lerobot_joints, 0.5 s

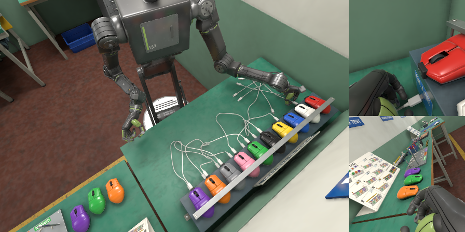R joints -25 12 -14 128 -55 -55 141, 408 -259 105, 92 16 -35, 17 -99 -1, 10, tips 17 29 107, 18 65 108, 6 43 74, -10 40 66, -22 39 59. L joints 20 18 26 78 -26 -71 88, 483 601 25, 45 14 -88, 28 -96 -1, 9, tips 17 -30 106, 17 -64 108, 6 -43 74, -10 -40 66, -22 -39 59. Torso joints 457. Base. Camera 754 -159 855, -47 13 -87, 36 93 -5
{"right_j1.pos": -24.5, "right_j2.pos": 12.2, "right_j3.pos": -13.9, "right_j4.pos": 127.9, "right_j5.pos": -55.2, "right_j6.pos": -54.6, "right_j7.pos": 140.6, "right_grip.pos": 10, "right_thumb_x.pos": 17.5, "right_thumb_y.pos": 29.1, "right_thumb_z.pos": 106.6, "right_index_x.pos": 17.6, "right_index_y.pos": 64.8, "right_index_z.pos": 107.7, "right_middle_x.pos": 5.8, "right_middle_y.pos": 43.2, "right_middle_z.pos": 73.7, "right_ring_x.pos": -10.0, "right_ring_y.pos": 39.8, "right_ring_z.pos": 66.4, "right_little_x.pos": -21.5, "right_little_y.pos": 38.7, "right_little_z.pos": 59.5, "left_j1.pos": 20.3, "left_j2.pos": 18.0, "left_j3.pos": 26.2, "left_j4.pos": 77.5, "left_j5.pos": -26.1, "left_j6.pos": -71.1, "left_j7.pos": 87.7, "left_grip.pos": 10, "left_thumb_x.pos": 17.4, "left_thumb_y.pos": -29.5, "left_thumb_z.pos": 106.4, "left_index_x.pos": 17.5, "left_index_y.pos": -64.3, "left_index_z.pos": 108.3, "left_middle_x.pos": 6.4, "left_middle_y.pos": -43.3, "left_middle_z.pos": 74.2, "left_ring_x.pos": -10.0, "left_ring_y.pos": -40.3, "left_ring_z.pos": 65.6, "left_little_x.pos": -21.7, "left_little_y.pos": -39.5, "left_little_z.pos": 59.1, "t1.pos": 457.1, "forward.pos": 0.0, "left.pos": 0.0, "turn_left.pos": 0.0}

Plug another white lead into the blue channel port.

{"right_j1.pos": -24.5, "right_j2.pos": 12.2, "right_j3.pos": -13.9, "right_j4.pos": 127.9, "right_j5.pos": -55.2, "right_j6.pos": -54.6, "right_j7.pos": 140.6, "right_grip.pos": 11, "right_thumb_x.pos": 17.4, "right_thumb_y.pos": 28.5, "right_thumb_z.pos": 106.0, "right_index_x.pos": 17.6, "right_index_y.pos": 64.4, "right_index_z.pos": 107.6, "right_middle_x.pos": 5.7, "right_middle_y.pos": 43.3, "right_middle_z.pos": 73.9, "right_ring_x.pos": -10.0, "right_ring_y.pos": 39.8, "right_ring_z.pos": 66.5, "right_little_x.pos": -21.3, "right_little_y.pos": 38.8, "right_little_z.pos": 59.4, "left_j1.pos": 20.2, "left_j2.pos": 17.9, "left_j3.pos": 26.2, "left_j4.pos": 76.9, "left_j5.pos": -26.3, "left_j6.pos": -70.6, "left_j7.pos": 88.1, "left_grip.pos": 1, "left_thumb_x.pos": 17.4, "left_thumb_y.pos": -34.5, "left_thumb_z.pos": 106.3, "left_index_x.pos": 18.4, "left_index_y.pos": -55.3, "left_index_z.pos": 108.1, "left_middle_x.pos": 5.9, "left_middle_y.pos": -43.3, "left_middle_z.pos": 74.6, "left_ring_x.pos": -10.1, "left_ring_y.pos": -40.2, "left_ring_z.pos": 65.4, "left_little_x.pos": -21.4, "left_little_y.pos": -39.5, "left_little_z.pos": 58.8, "t1.pos": 457.1, "forward.pos": 0.0, "left.pos": 0.0, "turn_left.pos": 0.0}
